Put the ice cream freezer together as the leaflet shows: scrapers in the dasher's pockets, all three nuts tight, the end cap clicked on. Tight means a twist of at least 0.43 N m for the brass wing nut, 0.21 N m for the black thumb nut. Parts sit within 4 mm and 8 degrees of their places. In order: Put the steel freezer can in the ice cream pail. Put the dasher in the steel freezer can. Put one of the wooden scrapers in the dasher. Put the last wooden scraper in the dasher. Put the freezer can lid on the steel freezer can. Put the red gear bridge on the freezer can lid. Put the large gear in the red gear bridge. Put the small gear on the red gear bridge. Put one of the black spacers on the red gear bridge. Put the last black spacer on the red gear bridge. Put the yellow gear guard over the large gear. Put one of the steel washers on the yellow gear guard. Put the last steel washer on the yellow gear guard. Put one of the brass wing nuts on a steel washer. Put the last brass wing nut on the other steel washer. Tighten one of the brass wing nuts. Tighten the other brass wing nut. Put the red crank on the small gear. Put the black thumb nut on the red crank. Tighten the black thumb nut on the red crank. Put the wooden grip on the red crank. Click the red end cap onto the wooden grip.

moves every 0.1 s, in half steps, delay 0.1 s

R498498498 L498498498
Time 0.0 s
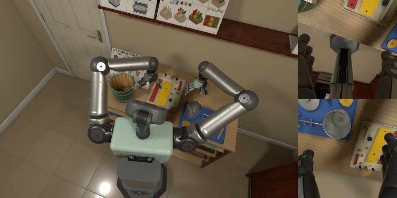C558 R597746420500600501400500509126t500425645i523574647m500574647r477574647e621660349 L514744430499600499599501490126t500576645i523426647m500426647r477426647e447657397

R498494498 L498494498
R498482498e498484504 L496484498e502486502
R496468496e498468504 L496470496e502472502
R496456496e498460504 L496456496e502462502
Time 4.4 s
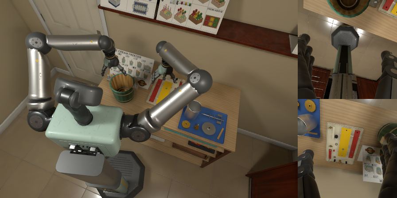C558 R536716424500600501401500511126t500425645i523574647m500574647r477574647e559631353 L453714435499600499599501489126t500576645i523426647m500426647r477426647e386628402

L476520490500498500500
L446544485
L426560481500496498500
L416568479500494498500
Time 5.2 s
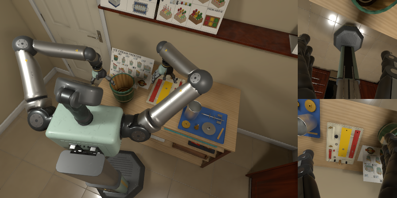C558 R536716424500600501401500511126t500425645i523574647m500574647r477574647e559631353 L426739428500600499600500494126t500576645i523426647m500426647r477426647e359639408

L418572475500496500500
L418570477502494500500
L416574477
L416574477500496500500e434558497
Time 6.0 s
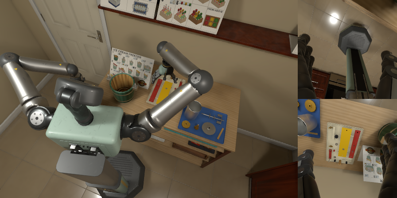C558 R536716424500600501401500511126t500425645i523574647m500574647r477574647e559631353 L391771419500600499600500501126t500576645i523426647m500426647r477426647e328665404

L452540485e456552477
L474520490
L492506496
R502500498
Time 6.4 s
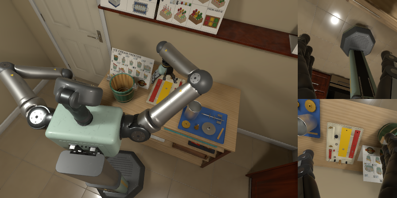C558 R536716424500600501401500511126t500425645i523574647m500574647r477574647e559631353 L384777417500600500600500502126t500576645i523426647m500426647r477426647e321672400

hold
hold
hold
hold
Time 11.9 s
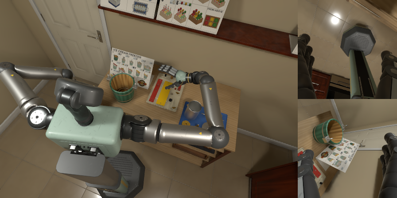C558 R535704419416543534470412538126t500425645i523574647m500574647r477574647e583676312 L385777416500600500600500502126t500576645i523426647m500426647r477426647e321672400

R478520510500496504500e508536528
R472522512500494504500e508536534
R464524516498492504500e507534544
R458524519498492504500e507532548
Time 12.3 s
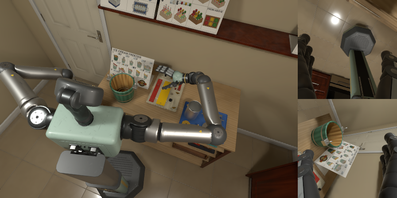C558 R529709422414540530472411537126t500425645i523574647m500574647r477574647e585683318 L385777416500600500600500502126t500576645i523426647m500426647r477426647e321672400

R450528521498490502500
R444526523500488498500
R440530521498486496500e501522566
R436526519498484494500e495510570
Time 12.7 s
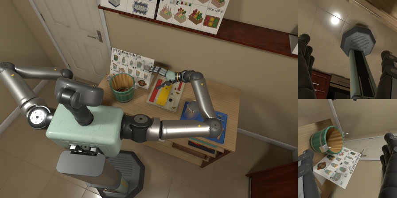C558 R518716427411541522468412536126t500425645i523574647m500574647r477574647e585689330 L385777417500600500600500502126t500576645i523426647m500426647r477426647e321672400

R430524517498480490500e493502582
R430528515498480484500e489492584
R436526513500480480500e485484582
R440524509500480478500e481476580
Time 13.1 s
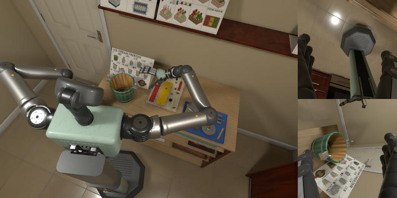C558 R504722431414550507454417530126t500425645i523574647m500574647r477574647e583687348 L385777417500600500600500502126t500576645i523426647m500426647r477426647e321672400

R450524505500480474500e477464576
R460522503502480470500e469450572
R472520504504482468500e467442564
R486518504504484464500e465438558
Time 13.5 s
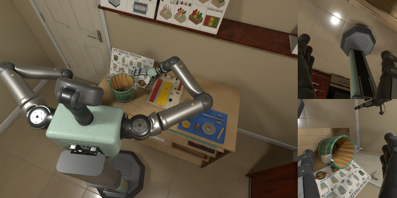C558 R495728432427568496433429522126t500425645i523574647m500574647r477574647e577677362 L384777417500600500600500502126t500576645i523426647m500426647r477426647e321672400

R500514504504486462500e461436552
R512510504503488460500e459428543
R522504506505490460500e458426533
R532498508506492462500e458428525
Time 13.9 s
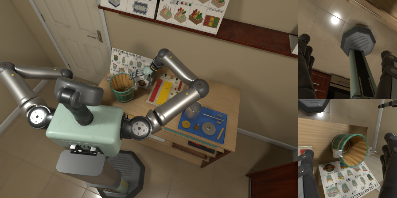C558 R498731434450586493414451513126t500425645i523574647m500574647r477574647e569663371 L384777417500600500600500502126t500576645i523426647m500426647r477426647e321672400

R542492507506494462500e456430519
R546486507506496464500e458434511
R548480505506498466500e460438507
R548478505506500468500e464446502
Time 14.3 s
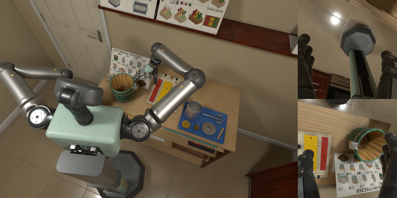C558 R509729436475597495403476508126t500425645i523574647m500574647r477574647e561648373 L384777417500600500600500502126t500576645i523426647m500426647r477426647e321672400

R546478505506500472500e466452500
R542476503506502476500e468458498
R534478502504502480500e474466498
R528482500502500484500e476474502
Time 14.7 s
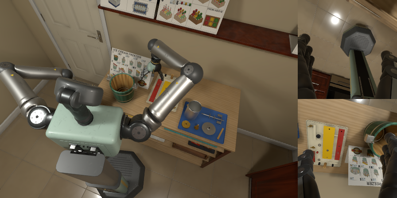C558 R518724438494600499401494509126t500425645i523574647m500574647r477574647e555639371 L384777417500600500600500502126t500576645i523426647m500426647r477426647e321672400

R520486500502500488500e482482502
R512490498
hold
R502498496500500498500
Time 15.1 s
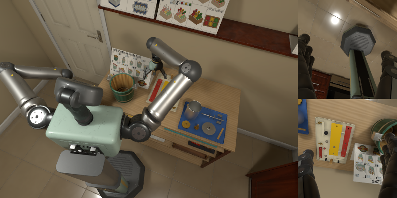C558 R522722438499600500400499509126t500425645i523574647m500574647r477574647e553636371 L384777417500600500600500502126t500576645i523426647m500426647r477426647e321672400

hold
hold
R522522500
R548548501
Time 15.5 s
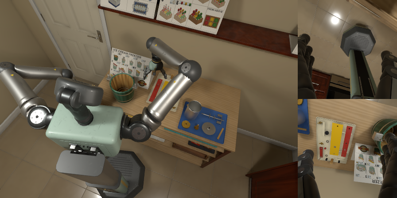C558 R524724438500600500400500509126t500425645i523574647m500574647r477574647e554637371 L384777416500600500600500502126t500576645i523426647m500426647r477426647e321672400

R570564501
R582570499
R588572495e544556493
R588570491502500500500e544558489
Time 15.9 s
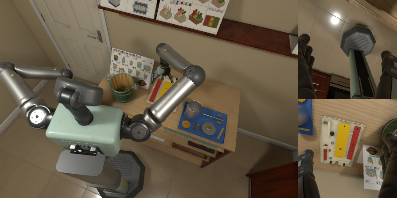C558 R540739439499600499400499509126t500425645i523574647m500574647r477574647e562647370 L384777417500600500600500502126t500576645i523426647m500426647r477426647e321672400

R586566485e542560485
R586566481e540560483
R584564475e538560480
R586564471e538562474
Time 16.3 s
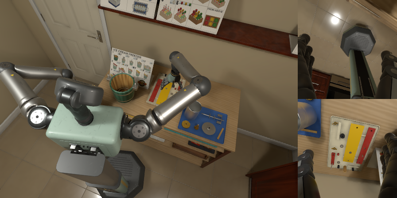C558 R560754435499600500400499509126t500425645i523574647m500574647r477574647e572660365 L384777417500600500600500502126t500576645i523426647m500426647r477426647e321672400

R586560465e534556468
R585558459e530554466
R583552457e526548464
R585552455502502500500e522546466
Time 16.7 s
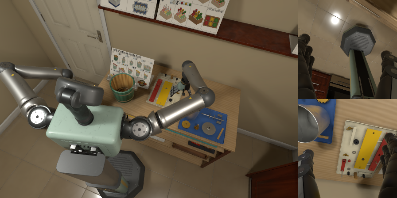C558 R579768427499600500400499509126t500425645i523574647m500574647r477574647e579672357 L385777417500600500600500502126t500576645i523426647m500426647r477426647e321672400

R585550455e518540468
R587548457e512538480
R586542465e506532492
R576538475e500526506
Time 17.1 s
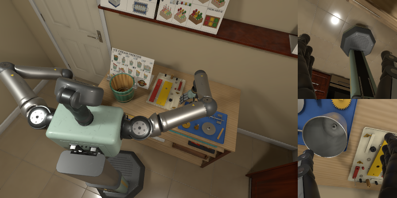C558 R599779418499600501400499510126t500425645i523574647m500574647r477574647e582681351 L385777416500600500600500502126t500576645i523426647m500426647r477426647e321672400

R552524485e498520510
R526510492e498514508
R508502496
hold
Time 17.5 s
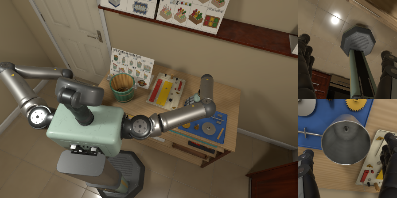C558 R607783417499600501400499510126t500425645i523574647m500574647r477574647e582684352 L385777417500600500600500502126t500576645i523426647m500426647r477426647e321672400

hold
hold
R498498498
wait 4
R498508502
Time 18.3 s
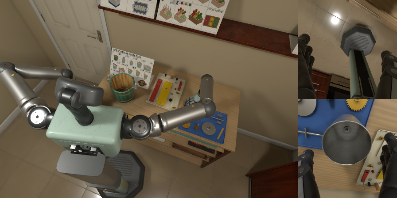C558 R607783417499600501400499510126t500425645i523574647m500574647r477574647e582684352 L385777417500600500600500502126t500576645i523426647m500426647r477426647e321672400

R498520504
R498526502
R498524498
R498522496
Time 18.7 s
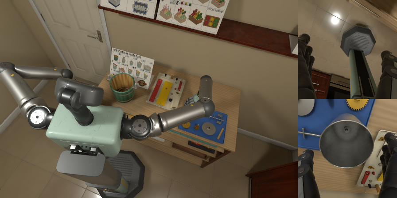C558 R607788418499600501400499510126t500425645i523574647m500574647r477574647e581686354 L385777417500600500600500502126t500576645i523426647m500426647r477426647e321672400

R498520496e498518508
R498512498
hold
hold
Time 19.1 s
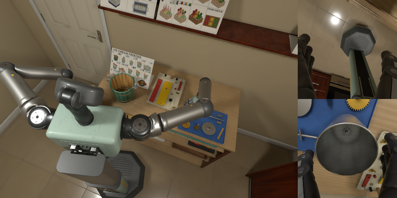C558 R607792417499600501400499510126t500425645i523574647m500574647r477574647e581688355 L385777416500600500600500502126t500576645i523426647m500426647r477426647e321672400

hold
Rt500503500i500497500m500497500r500497500
Rt500507500i500493500m500493500r500493500
Rt500510500i500490500m500490500r500490500
Rt500511500i500490500m500490500r500490500
Rt500509500i500490500m500490500r500490500
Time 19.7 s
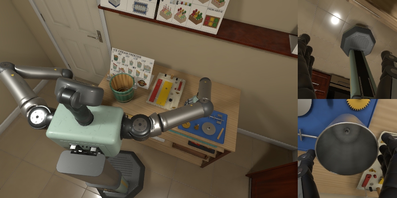C558 R607792417499600501400499510115t500433645i523565647m500565647r477565647e581688355 L385777417500600500600500502126t500576645i523426647m500426647r477426647e321672400

Rt500507500i500496500m500496500r500496500
Rt500499500i500496500m500501500r500496500
Rt500494500i500496500r500496500
Rt500509502i500494501m500493501r500494501
Rt500528502i500486501m500483501r500486501
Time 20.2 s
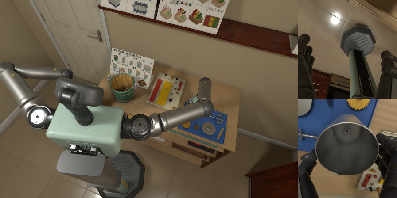C558 R607792417499600501400499510110t500434645i523557647m500562647r477557647e581688355 L385777417500600500600500502126t500576645i523426647m500426647r477426647e321672400

Rt500541499i500481501m500477501r500481501
Ri500481500r500481500
Rt500538498i500479500m500476501r500480500
R496496498
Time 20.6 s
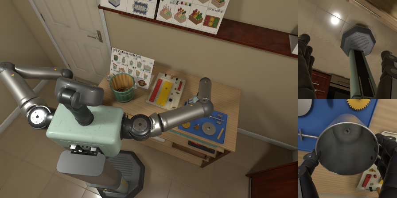C558 R607792417499600501400499510102t500439646i523555647m500559647r477554647e581688355 L385777417500600500600500502126t500576645i523426647m500426647r477426647e321672400

Rm500476500
Rt500537498
Rt500535499i500480500r500481500
Rt500534499i500481500m500478501r500482500
Rt500532500i500482500m500479501r500483500
R498494496t500531500i500483500m500480501r500484500
Rt500529500i500484500m500481501r500485500
Rt500528500i500485500
Rm500482501r500486500
Rt500527501i500486500
R490480500t500526501m500483501r500487500
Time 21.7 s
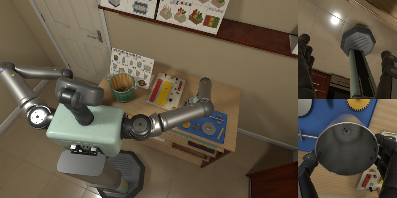C558 R607792417499600501400499510103t500438645i523555647m500559647r477554647e581688354 L385777417500600500600500502126t500576645i523426647m500426647r477426647e321672400

R476454502t500525501i500487500
R456434509500498500500t500524501m500484501r500488500
R434424515
R422426523t500523502i500488501
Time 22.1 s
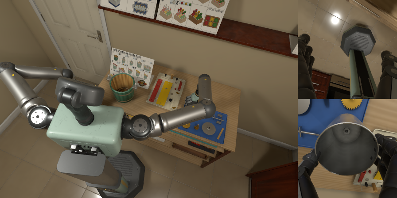C558 R599780419499600501400499509103t500438645i523555647m500559647r477554647e582684351 L385777416500600500600500502126t500576645i523426647m500426647r477426647e321672400

R414432535498498500500m500485501r500489501
R417444545498498500500t500522502i500489501e483468544
R417452553e477464554
R419454555500498500500e471462560
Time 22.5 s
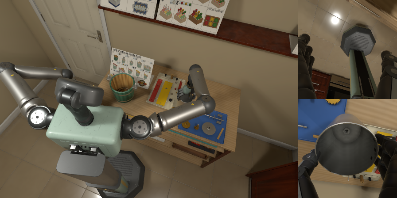C558 R581768429500600500400500508103t500438645i523555647m500559647r477554647e579678358 L385777417500600500600500502126t500576645i523426647m500426647r477426647e321672400

R415456553t500524501i500488500e465460564
R415452551e463462560
R415450549e457458561
R415448545500498500500e455458557
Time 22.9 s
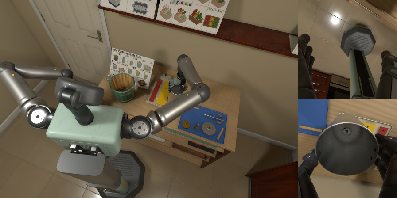C558 R563758441500600500400500507103t500438645i523555647m500559647r477554647e572669370 L385777417500600500600500502126t500576645i523426647m500426647r477426647e321672400

R415446541e451456553
R414446537500498502500e449456549
R410444537e443452547
R412444533e439452545
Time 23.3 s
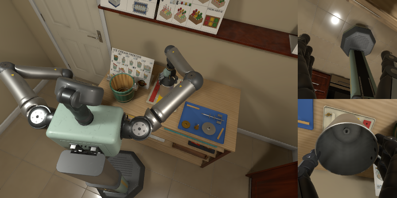C558 R546749450499600500400499506103t500438645i523555647m500559647r477554647e564662378 L384777417500600500600500502126t500576645i523426647m500426647r477426647e321672400

R410444531500498500500e437458543
R410446527e432458539
R406448527e428462537
R406450525e426468537
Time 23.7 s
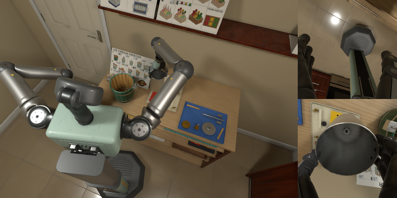C558 R526738457499600500400499505103t500438645i523555647m500559647r477554647e551652386 L384777417500600500600500502126t500576645i523426647m500426647r477426647e321672400

R404452523500498500500e420466533
R404456523e418470531
R402460521e418482531
R402468519502498502500e420488529
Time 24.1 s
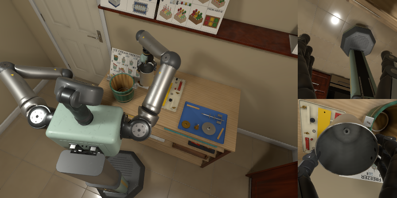C558 R505728463500600500400500505103t500438645i523555647m500559647r477554647e534644393 L384777417500600500600500502126t500576645i523426647m500426647r477426647e321672400

R398474517e410486525
R398484515500498500500e406494525
R396496513e408508527
R398512513e414522529
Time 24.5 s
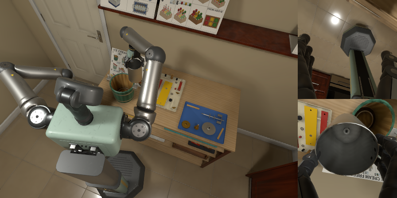C558 R479725468499600500400499503103t500438645i523555647m500559647r477554647e512642399 L384777417500600500600500502126t500576645i523426647m500426647r477426647e321672400

R402528511e420532527
R414542507502498500500
R430554503
R450548501500498502500
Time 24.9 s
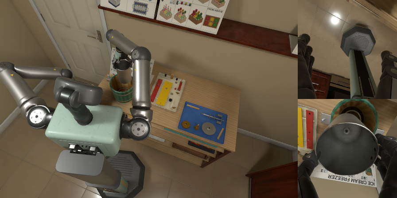C558 R459734471500600500400500502103t500438645i523555647m500559647r477554647e497649405 L384777417500600500600500502126t500576645i523426647m500426647r477426647e321672400

R474528498
R490510496
hold
hold
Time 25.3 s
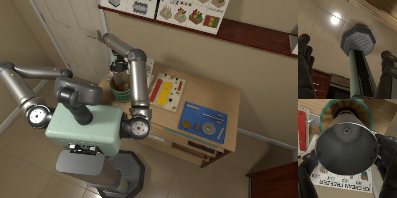C558 R455739471499600499400499502103t500438645i523555647m500559647r477554647e494653406 L384777417500600500600500502126t500576645i523426647m500426647r477426647e321672400

R504496496
hold
hold
hold
R506498494
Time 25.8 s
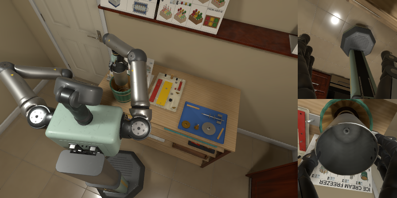C558 R455739471499600500400499501103t500438645i523555647m500559647r477554647e494653406 L384777417500600500600500502126t500576645i523426647m500426647r477426647e321672400

R508498492
hold
hold
hold
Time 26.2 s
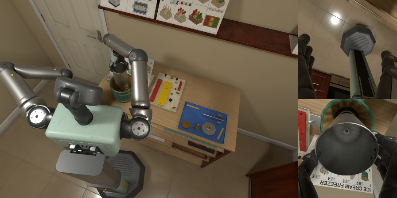C558 R456739471499600500400499502103t500438645i523555647m500559647r477554647e496653406 L384777417500600500600500502126t500576645i523426647m500426647r477426647e321672400

R502530498502500500500
R504566500
R504578498
R504576498
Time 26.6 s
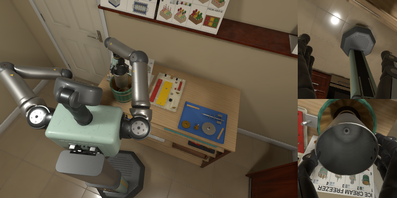C558 R456751471499600500400499502103t500438645i523555647m500559647r477554647e497660409 L384777417500600500600500502126t500576645i523426647m500426647r477426647e321672400

R504576496
R502574494
R502576494e492546510
R502574496
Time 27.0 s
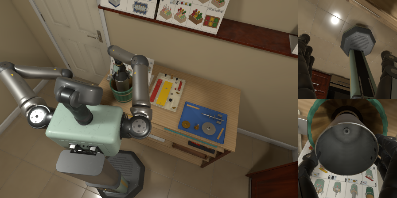C558 R456769471499600500400499502103t500438645i523555647m500559647r477554647e497670412 L384777417500600500600500502126t500576645i523426647m500426647r477426647e321672400

R502574496
R502570496
R502542496
hold
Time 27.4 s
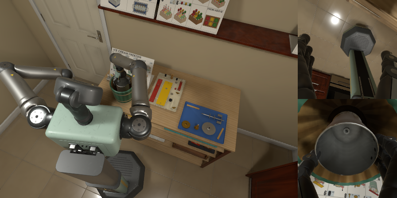C558 R456784471499600500400499502103t500438645i523555647m500559647r477554647e495680413 L384777417500600500600500502126t500576645i523426647m500426647r477426647e321672400

hold
hold
hold
hold
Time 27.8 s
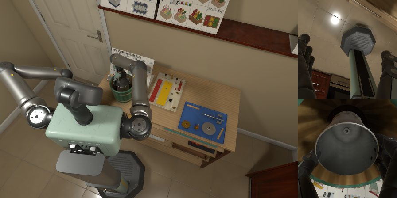C558 R456784471499600500400499502103t500438645i523555647m500559647r477554647e495679413 L384777416500600500600500502126t500576645i523426647m500426647r477426647e321672400

R502498498
R502504496
R502506496
R502506496
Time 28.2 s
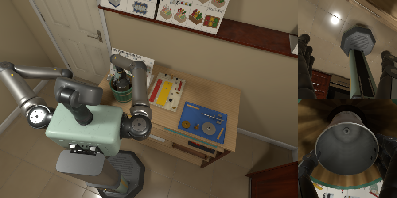C558 R456785471499600500400499502103t500438645i523555647m500559647r477554647e495681413 L384777417500600500600500502126t500576645i523426647m500426647r477426647e321672400

R502506496
R502506496
R502506498
R502506496e494520500
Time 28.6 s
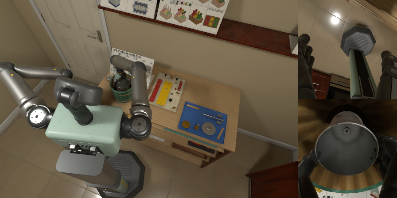C558 R456788472499600500400499502103t500438645i523555647m500559647r477554647e494682413 L384777417500600500600500502126t500576645i523426647m500426647r477426647e321672400

R502506496e496524500
R504506496e496522500
R502494496e492504498
Re492498502
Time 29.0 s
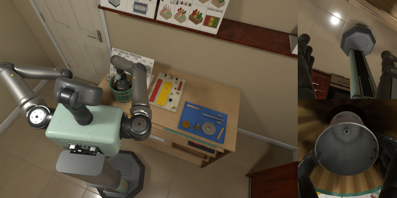C558 R456789471499600500400499502103t500438645i523555647m500559647r477554647e495685413 L384777416500600500600500502126t500576645i523426647m500426647r477426647e321672400

hold
hold
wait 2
R502498496t500520502i500490501m500487501r500491500
Rt500508501i500496500m500495500r500496500
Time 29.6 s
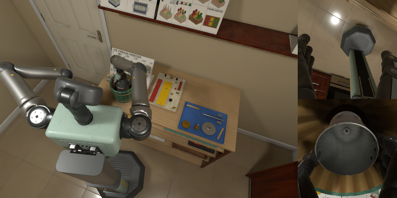C558 R455789472499600500400499502103t500438645i523555647m500559647r477554647e495685413 L384777417500600500600500502126t500576645i523426647m500426647r477426647e321672400

Rt500499500i500501500m500501500r500501500
hold
Ri500501500m500501500r500501500
Rt500500501i500501500r500501500
Rt500499500i500502500m500502500r500502500
Rt500495500i500507500m500506500r500507500
Rt500492499i500511500m500509500r500511500
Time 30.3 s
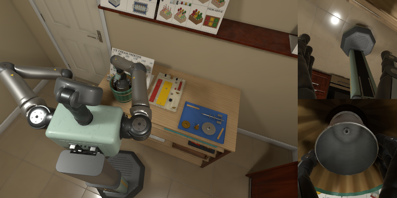C558 R455789472499600500400499502109t500435645i523558647m500562646r477557647e495685413 L384777417500600500600500502126t500576645i523426647m500426647r477426647e321672400

Ri500510500r500510500
Rt500497500
Rm500500501r500503500
Rm500499500
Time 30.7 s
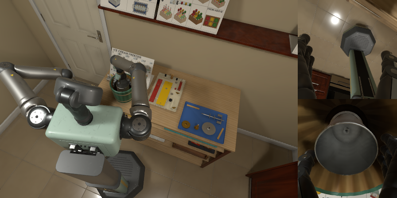C558 R455789472499600500400499502124t500429645i523569647m500570647r477569647e494685413 L384777417500600500600500502126t500576645i523426647m500426647r477426647e321672400

hold
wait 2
R504460496t500501500
R504422496
R502406498
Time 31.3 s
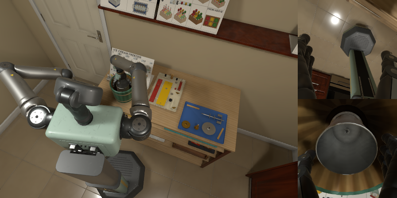C558 R456783472499600501400499502122t500429645i523569647m500569646r477569647e497679413 L384777417500600500600500502126t500576645i523426647m500426647r477426647e321672400

R502416494
R502448496
R502482498
hold
